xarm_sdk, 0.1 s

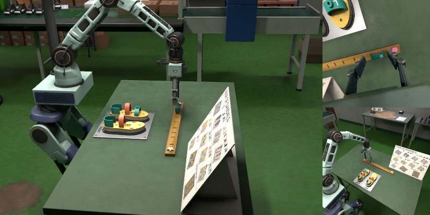R 572 -40 908, -1 0 -100, 0 100 0, 77. Base. Camera 719 -1611 1616, -12 89 -43, 99 13 -3
arm.set_servo_cartesian([571.5, -39.7, 907.5, -179.9, -0.8, -179.8])
arm.set_gripper_position(476)
base.move(0.0, 0.0, 0.0)

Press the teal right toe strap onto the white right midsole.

arm.set_servo_cartesian([580.5, -36.7, 904.5, -180.1, -0.2, -179.8])
